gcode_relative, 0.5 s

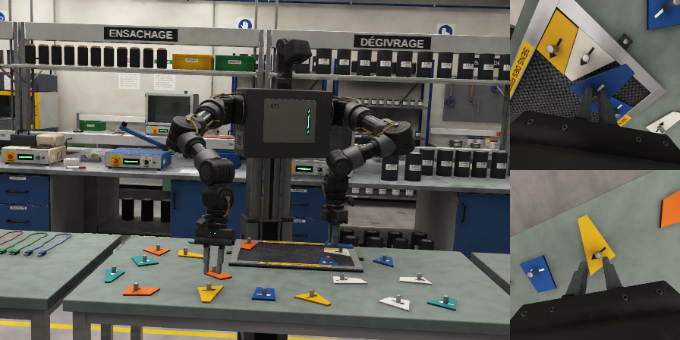R 639 -402 67, 18 -9 -98, -46 -89 -1, 28. L 399 88 69, 0 0 -100, 99 12 0, 13. Base. Camera 2172 -731 581, -95 28 -14, 28 96 4

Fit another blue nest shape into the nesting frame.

T1 G91 G1 X3.7 Y-7.6 Z-12.7 A0.0 B0.1 C-0.9 S27.6
T2 G91 G1 X-1.7 Y-4.8 Z-22.0 A-0.1 B0.4 C2.2 S0.3
